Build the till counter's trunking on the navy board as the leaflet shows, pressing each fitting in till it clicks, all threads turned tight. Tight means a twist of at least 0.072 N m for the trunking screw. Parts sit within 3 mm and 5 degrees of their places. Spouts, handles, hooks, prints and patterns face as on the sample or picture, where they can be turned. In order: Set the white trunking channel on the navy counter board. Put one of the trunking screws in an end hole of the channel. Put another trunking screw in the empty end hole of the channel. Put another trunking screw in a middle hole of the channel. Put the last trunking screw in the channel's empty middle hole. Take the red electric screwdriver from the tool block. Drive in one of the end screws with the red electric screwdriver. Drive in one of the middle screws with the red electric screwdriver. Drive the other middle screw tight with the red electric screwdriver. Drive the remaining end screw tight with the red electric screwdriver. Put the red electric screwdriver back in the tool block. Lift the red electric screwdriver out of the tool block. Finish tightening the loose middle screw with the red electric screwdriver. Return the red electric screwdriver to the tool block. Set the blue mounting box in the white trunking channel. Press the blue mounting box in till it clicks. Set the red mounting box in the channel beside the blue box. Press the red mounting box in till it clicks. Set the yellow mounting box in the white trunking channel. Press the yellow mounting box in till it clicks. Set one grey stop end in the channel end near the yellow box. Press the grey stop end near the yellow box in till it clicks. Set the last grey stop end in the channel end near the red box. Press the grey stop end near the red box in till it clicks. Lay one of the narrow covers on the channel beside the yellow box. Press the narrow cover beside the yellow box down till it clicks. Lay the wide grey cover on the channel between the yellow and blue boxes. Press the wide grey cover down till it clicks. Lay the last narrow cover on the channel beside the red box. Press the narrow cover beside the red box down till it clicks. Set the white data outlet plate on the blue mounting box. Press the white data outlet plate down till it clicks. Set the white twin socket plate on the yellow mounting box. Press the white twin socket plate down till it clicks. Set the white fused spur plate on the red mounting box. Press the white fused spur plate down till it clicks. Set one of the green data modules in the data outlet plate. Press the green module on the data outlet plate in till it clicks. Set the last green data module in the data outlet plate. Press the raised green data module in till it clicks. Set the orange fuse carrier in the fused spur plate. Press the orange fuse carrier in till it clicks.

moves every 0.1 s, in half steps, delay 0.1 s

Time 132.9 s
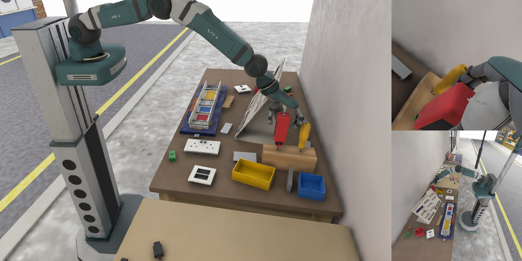C533 R572625450500600501595500468067t515506624i524588626m507588625e471527479

hold
hold
Rt500505500i500496500m500495500
hold
Ri500496500m500495500
Rt500504500i500496500m500495500
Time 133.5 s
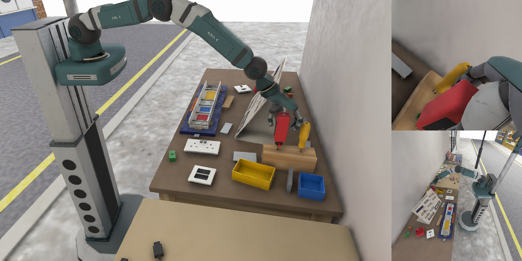C533 R572626450500600500595500468059t515510624i524584626m507583625e471528479

Rt500504500i500496500m500495500
Rt500504500i500495500m500495500
Rt500504500i500495500m500495500
Rt500504500i500495500m500495500
Rt500504500i500495500m500495500
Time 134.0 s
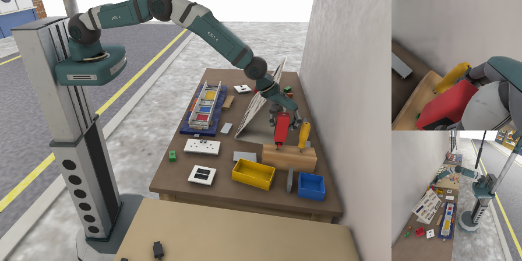C533 R572626450500600500595500468046t515515624i524577626m507576625e471528479

Rt500504500i500494500m500495500
Rt500499500i500494500m499500500
Rt500499500i500494500m500501500
Ri500497500
Rt501517497i499494498m500492498
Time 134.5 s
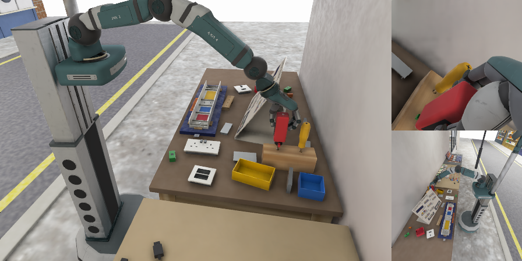C533 R572626450500600500595500468041t515516625i524570626m506574625e471528479

Rt503533491i498487496m499485495
Rt504542485i498481494m499480493
Ri498480494
Rt504540485i498478493m500480492
hold
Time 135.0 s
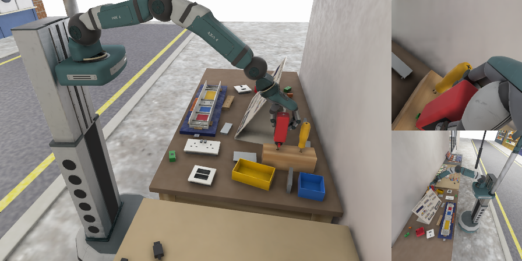C533 R572626450500600500595500468036t515520624i524570625m506572625e471528479

hold
R499480498
R499458498
R500440500
R498436501
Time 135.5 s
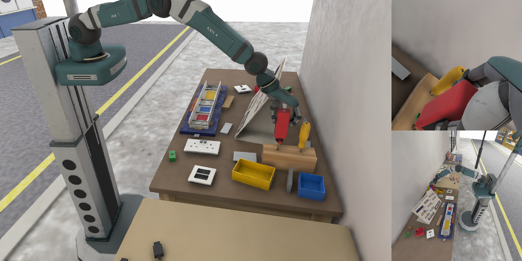C533 R572621450500600500595500468036t515520624i524570625m507571625e471526479

R500436500
R500438500
R500448500
R500460500
R500478500
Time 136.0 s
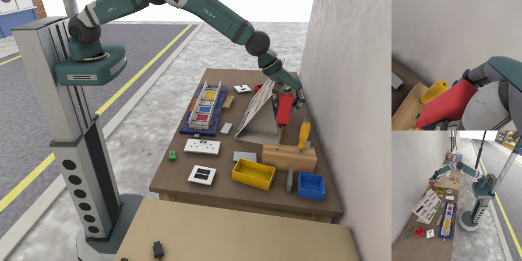C533 R572605450500600500595500468036t515520624i524570625m507571625e467516481

hold
R500498500
hold
R497498503
R483498517500498500500
R466498534500496500500
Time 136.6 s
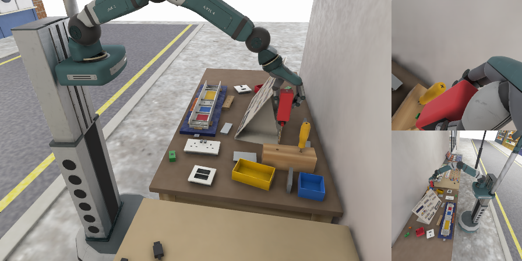C533 R571604451500600501595500468036t515520624i524570625m507571625e467515481

R445498553500494500500
R431498567500492500500
R425498575500490500500
R422500578498490501500
R422500578500490503500
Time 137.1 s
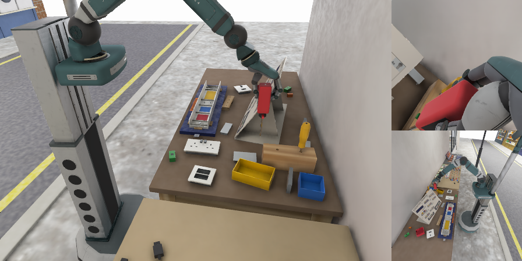C533 R555604467501600500597499475036t515520624i524570625m507571625e459499487

R423498577501490502500
R425498578501488502500
R425500578501488502500
R425500578501488502500
R423500579501486502500
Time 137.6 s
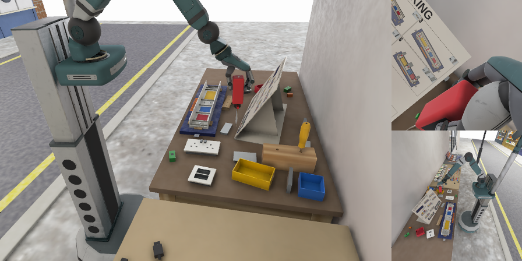C533 R534604487501600500599499485036t515520624i524570625m507571625e448486496

R423498579500484503500
R425498578500484503500
R426500580501484502500
R424502581501482502500
R423504579500480500500
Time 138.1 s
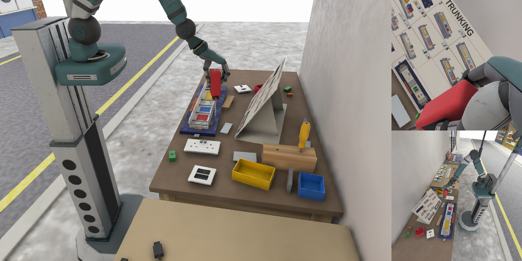C533 R513604507500600499600500499036t515520624i524570625m507571625e438478504

R428512576500480500500
R446532560501484502500t505540485
R466552541501490502500
R484558521
R495548509
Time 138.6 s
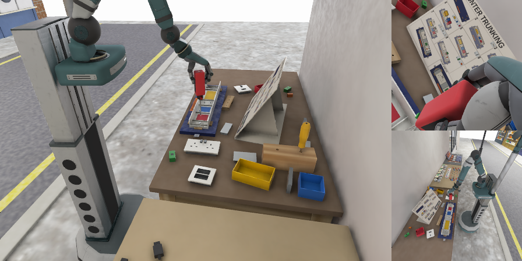C533 R499612522500600499599500513036t516520624i524570625m507571625e436477510

R498526504
hold
hold
hold
R502502499
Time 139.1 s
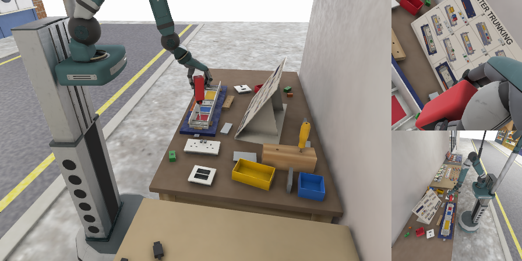C533 R498617522500600499599500513036t516520624i524570625m507571625e442481511

R503508497500500503500
R502510496
R500510497
R499510498500500500500
R500510500
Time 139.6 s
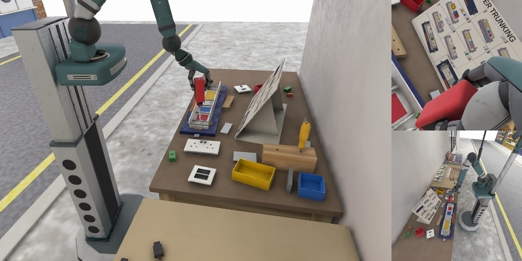C533 R499619522499600499599501513036t516520624i524570625m507571625e444482511

R500510500
R500508500
hold
R499504498
hold
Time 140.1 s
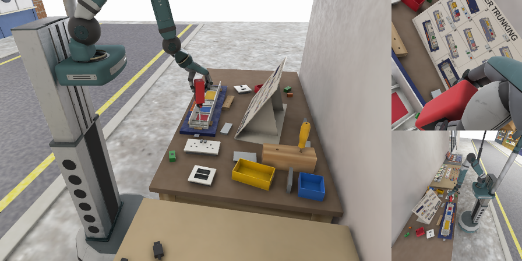C533 R499621522499600499599501513036t516520624i524570625m507571625e446484512

hold
hold
hold
hold
R500506500
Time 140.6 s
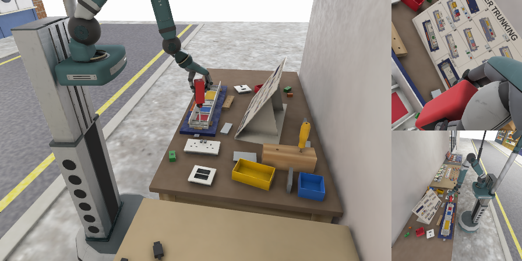C533 R499621522499600499599501513036t516520624i524570625m507571625e446484512

hold
hold
hold
hold
hold
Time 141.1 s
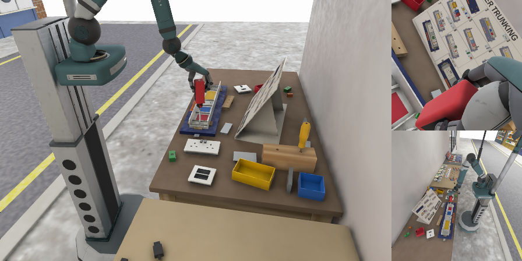C533 R499621522499600499599501513036t516520624i524570625m507571625e446484512

hold
hold
hold
hold
hold
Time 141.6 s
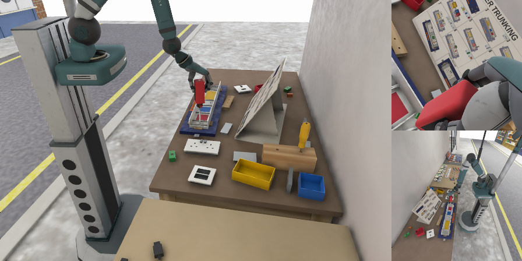C533 R499621522499600499599501513036t516520624i524570625m507571625e446484512

hold
R499506498
hold
hold
hold
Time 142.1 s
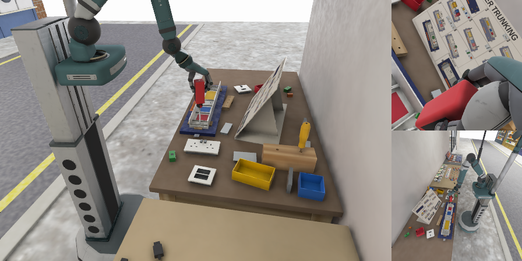C533 R499621522499600499599501513036t516520624i524570625m507571625e446484512

hold
hold
hold
hold
hold
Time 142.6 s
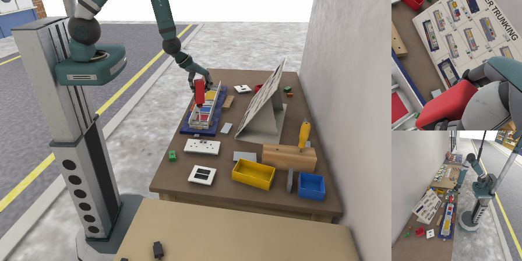C533 R499621522499600499599501513036t516520624i524570625m507571625e446484512

hold
R500506500
hold
R499506498
hold
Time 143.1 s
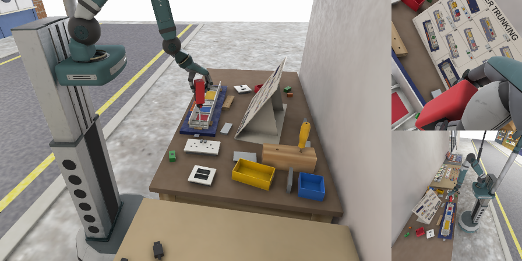C533 R499621522499600499599501513036t516520624i524570625m507571625e446484512

hold
hold
hold
hold
hold
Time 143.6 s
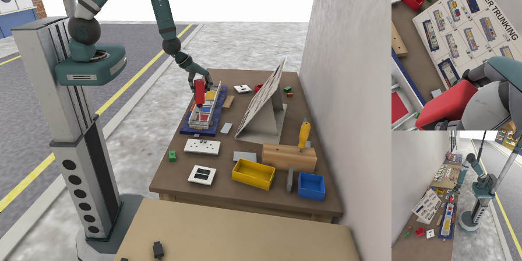C533 R499621522499600499599501513036t516520624i524570625m507571625e447484512

hold
hold
R500506500
hold
hold
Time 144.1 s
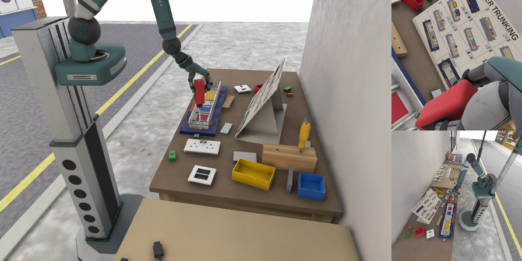C533 R499621522499600499599501513036t516520624i524570625m507571625e447484512

hold
R499506498
hold
hold
hold
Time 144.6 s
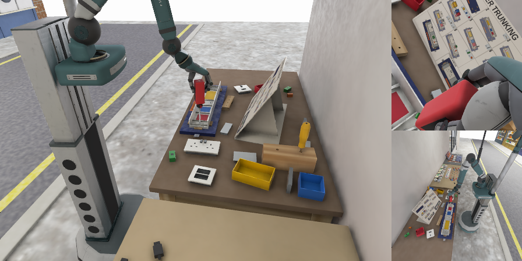C533 R499622522499600499599501513036t516520624i524570625m507571625e447484512

hold
hold
hold
hold
hold
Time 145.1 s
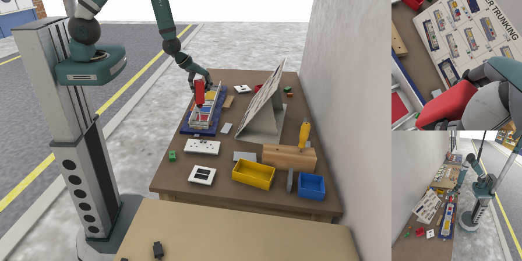C533 R499622522499600499599501513036t516520624i524570625m507571625e447484512

R499506498
hold
hold
R502506499
hold
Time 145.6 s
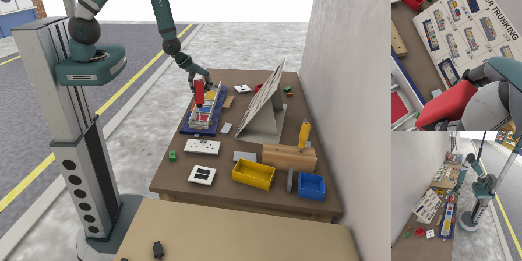C533 R499622522499600499599501513036t516520624i524570625m507571625e447484512

hold
R499506498
hold
hold
hold
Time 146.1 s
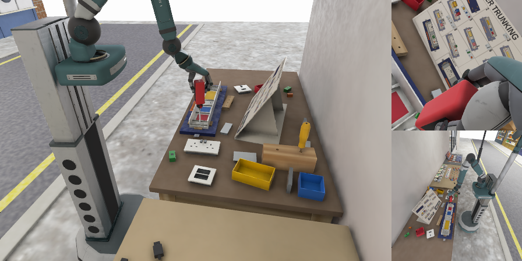C533 R499622522499600499599501513036t516520624i524570625m507571625e447484512

hold
hold
hold
R500506500
hold
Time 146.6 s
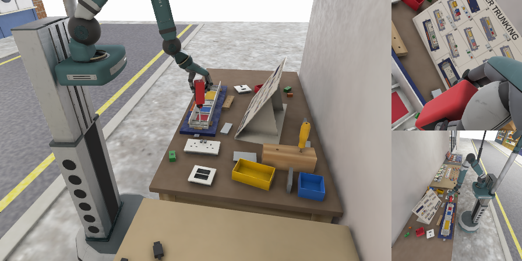C533 R499622522499600499599501513036t516520624i524570625m507571625e447484512

R499508498
hold
hold
hold
hold
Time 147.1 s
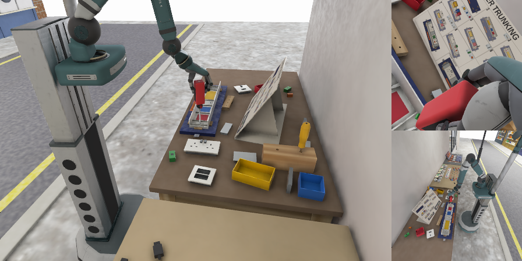C533 R499622522499600499599501513036t514520624i524569625m508572625e447484512

hold
Rt511541485i497481494m497478492
R500504497497496500500
R498502507492486499500t517541485
R496500517487476500500
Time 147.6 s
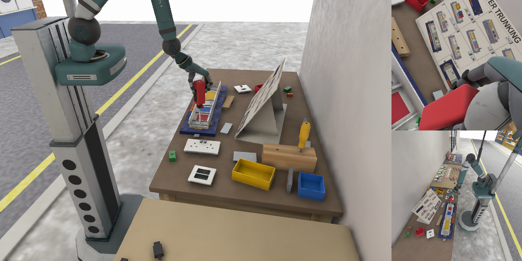C533 R499622523500600497598501517035t505520623i525566625m508573625e447485512

R494500521484474500500t521542484
R493500516486476499500
R496496508490484498500m499480492
R500490503496494498500t508543483
R500482500
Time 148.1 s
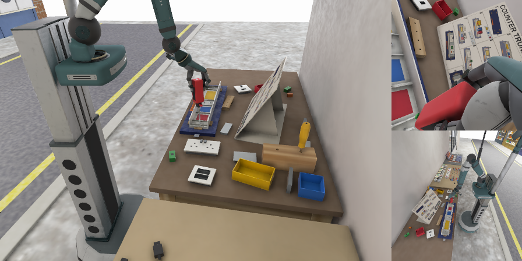C533 R497622527503599486593503537036t516518624i525568625m506570625e446484516

R502476499
R502476496t508542484
hold
Rt509540485
Rt505541484i497480493m499480492
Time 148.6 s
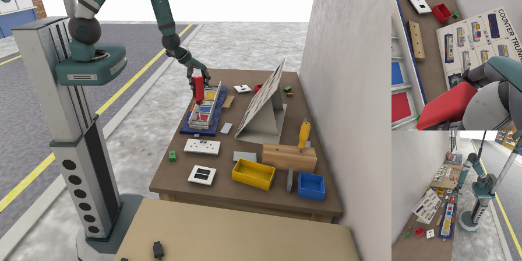C533 R497619528503599486593502538036t513519624i524569625m506572626e444482516

hold
hold
R500500497t504541485
R503500497
hold
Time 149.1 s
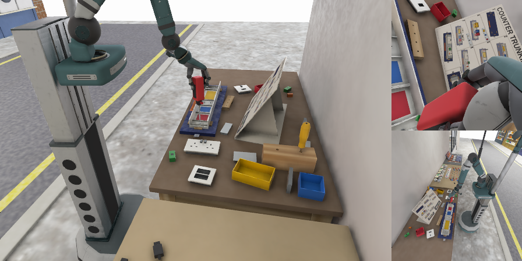C533 R497619527503599486593502537036t510520624i524568625m507572626e444482515

hold
hold
R499496498
R502486493503506500500
R504474486507516502500t505540485
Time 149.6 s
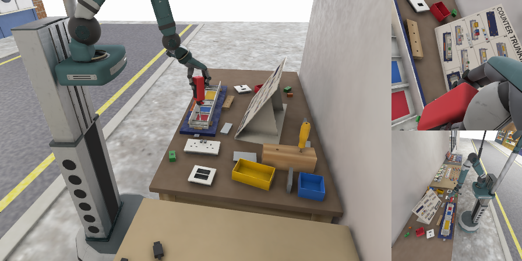C533 R498619527503599487593502536036t509520624i524568625m507572626e444482515

R503458479513524503500
R505450478515528503500
R508458501513520503500
R511476529508506501500
R514498567504490502500
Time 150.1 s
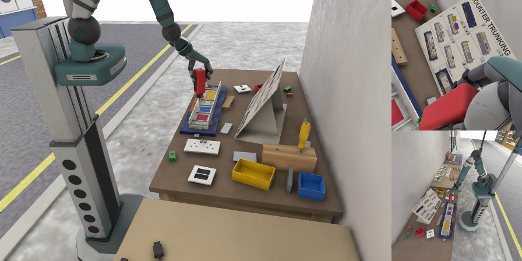C533 R499609526499600498598501519035t506520623i524568625m507573626e435476512

R515512594501480502500
R514518608500476500500
R514520613502474499500
R514520613502476499500
R512520612502478499500
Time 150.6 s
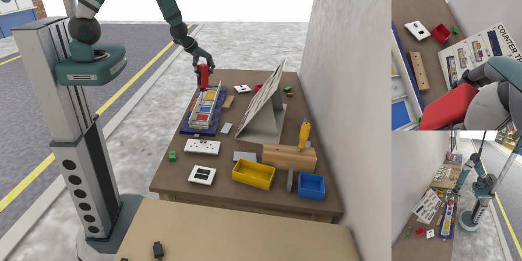C533 R503613551499600498593502537035t506520623i524568625m507573626e440481522

R510518603500480500500
R510516593500482500500
R506514576502486499500
R503510554502490499500
R501504530
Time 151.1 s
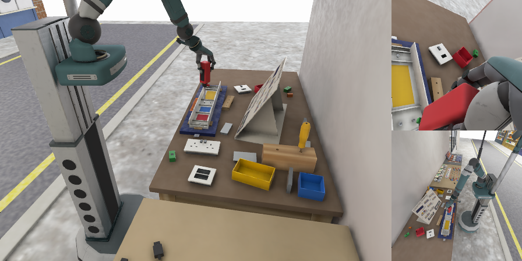C533 R506617574499600498586502551035t506520623i524568625m507573626e444488534

hold
hold
hold
hold
R498498501
R497496503
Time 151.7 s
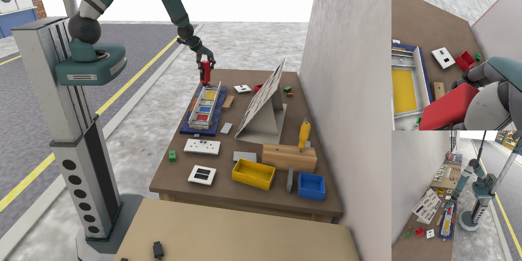C533 R506618577499600499585501552035t506520623i524568625m507573626e445489536

hold
hold
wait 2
R499500498501502502500t509539486
R499500498503504500500
R502502499503504500500
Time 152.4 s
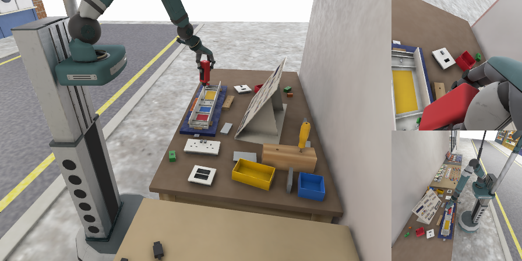C533 R506617577499600499586502551035t506520623i524568625m507573626e444489536

R502502499501504502500
R500500500501504502500
R500500500503504500500
R500500500503504500500
R499502498501504502500
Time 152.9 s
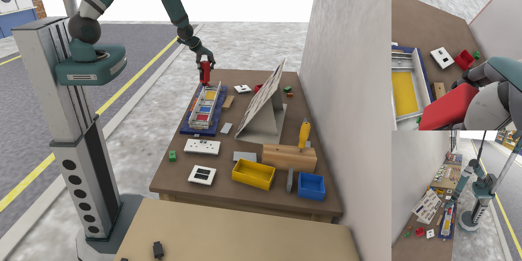C533 R506618577498600502588501548035t506520623i524568625m507573626e445490536

R499502498501504502500
R500500500503504500500
R502500499503504500500
R502500499501504502500
R500500500501504502500
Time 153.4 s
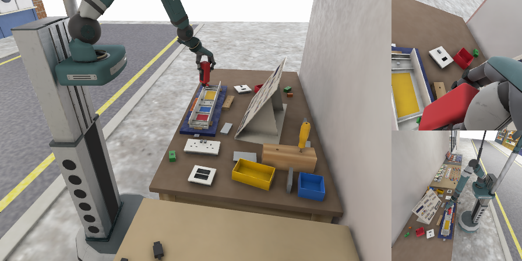C533 R506619577497600504589501545035t506520623i524568625m507573626e445490536

R500500500503504500500
R500502500503504500500
R500506500
R500508500
R499510498
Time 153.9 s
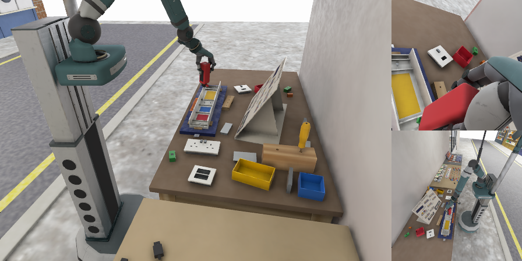C533 R506620577496600506591501542035t506520623i524568625m507573626e446491536

R499510498
hold
hold
R500500500
hold
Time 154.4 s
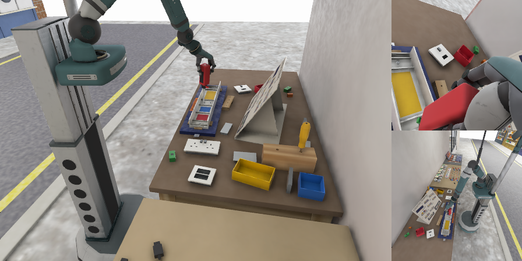C533 R506622577496600506591501542035t506520623i524568625m507573626e447492537

hold
R500502500
R500504500
R500506500
R500508500
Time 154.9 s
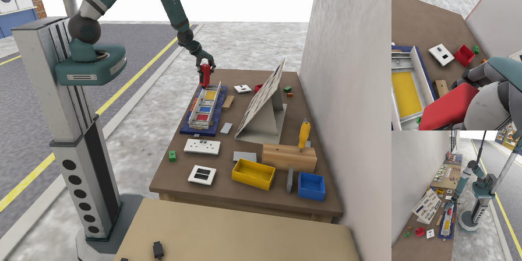C533 R506622577496600506591501542035t506520623i524568625m507573626e447492537

Rt510540486
hold
R497508500
hold
hold
